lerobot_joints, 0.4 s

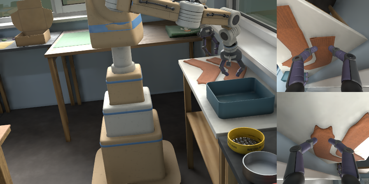R joints 76 29 -89 64 -59 2 -30, 512 -206 370, 17 33 -93, -89 46 0, 31, tips 0 -24 146, 0 23 147. L joints 78 21 -94 65 -56 -1 -20, 509 138 373, 17 -33 -93, 88 47 0, 30, tips 0 24 146, 0 -23 146. Torso joints 491. Base. Camera 70 -1584 922, 0 92 -40, 99 -4 -10
{"right_j1.pos": 75.7, "right_j2.pos": 29.2, "right_j3.pos": -89.1, "right_j4.pos": 64.4, "right_j5.pos": -58.7, "right_j6.pos": 1.6, "right_j7.pos": -30.1, "right_grip.pos": 24, "right_thumb_x.pos": 0.0, "right_thumb_y.pos": -23.9, "right_thumb_z.pos": 146.2, "right_index_x.pos": 0.0, "right_index_y.pos": 23.3, "right_index_z.pos": 146.9, "left_j1.pos": 77.9, "left_j2.pos": 21.0, "left_j3.pos": -93.6, "left_j4.pos": 65.5, "left_j5.pos": -56.3, "left_j6.pos": -0.7, "left_j7.pos": -19.6, "left_grip.pos": 23, "left_thumb_x.pos": 0.0, "left_thumb_y.pos": 23.6, "left_thumb_z.pos": 146.2, "left_index_x.pos": 0.0, "left_index_y.pos": -22.6, "left_index_z.pos": 146.3, "t1.pos": 490.8, "forward.pos": 0.0, "left.pos": 0.0, "turn_left.pos": 0.0}

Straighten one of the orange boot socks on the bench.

{"right_j1.pos": 72.6, "right_j2.pos": 27.2, "right_j3.pos": -90.2, "right_j4.pos": 60.5, "right_j5.pos": -55.0, "right_j6.pos": 1.1, "right_j7.pos": -32.0, "right_grip.pos": 24, "right_thumb_x.pos": 0.0, "right_thumb_y.pos": -24.0, "right_thumb_z.pos": 146.2, "right_index_x.pos": 0.0, "right_index_y.pos": 23.0, "right_index_z.pos": 146.9, "left_j1.pos": 74.8, "left_j2.pos": 18.6, "left_j3.pos": -95.2, "left_j4.pos": 59.6, "left_j5.pos": -52.6, "left_j6.pos": 0.2, "left_j7.pos": -23.0, "left_grip.pos": 24, "left_thumb_x.pos": 0.0, "left_thumb_y.pos": 23.7, "left_thumb_z.pos": 145.7, "left_index_x.pos": 0.0, "left_index_y.pos": -22.9, "left_index_z.pos": 146.4, "t1.pos": 490.8, "forward.pos": 0.2, "left.pos": 0.0, "turn_left.pos": 0.0}
